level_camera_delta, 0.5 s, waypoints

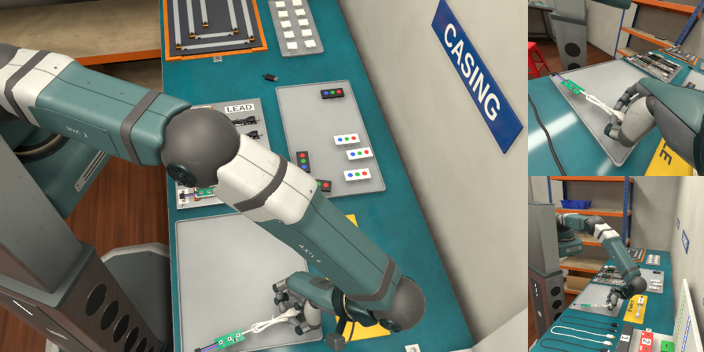R 34 827 263, -39 89 -25, -55 0 84, 4, tips 18 33 106, 19 60 108, 6 44 63. Base. Camera 846, -1 82 57, 100 1 0

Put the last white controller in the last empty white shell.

R500494500500499500496t499501499i501497498m500500501 B500500499
